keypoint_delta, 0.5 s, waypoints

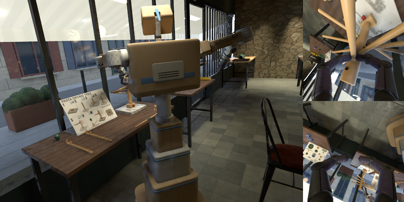R 541 245 1556, -30 84 46, -36 34 -87, 23, tips 0 -20 130, 0 19 130. L -246 303 1712, 20 81 56, -92 35 -16, 7, tips 0 13 130, 0 -11 130. Base. Camera 582, -2 28 96, 100 8 0

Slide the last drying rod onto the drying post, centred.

R500500500497501496501498504t500499500i500500500 L501499501483507494512497500t500507501i500492500 B500500500
